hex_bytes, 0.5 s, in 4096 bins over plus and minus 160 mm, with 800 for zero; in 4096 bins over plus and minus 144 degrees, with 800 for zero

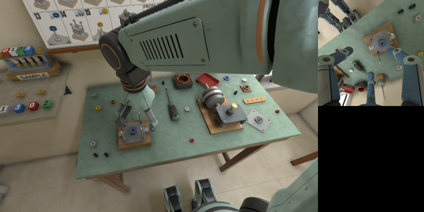R -57 411 255, 2 100 1, -65 1 76, 84, tips 0 -56 147, 42 24 147, -41 23 147. Base. Camera 571, 0 81 59, 100 0 0

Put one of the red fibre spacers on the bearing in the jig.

6786678867F9807800B048008D080173C7958028C6794802800800800
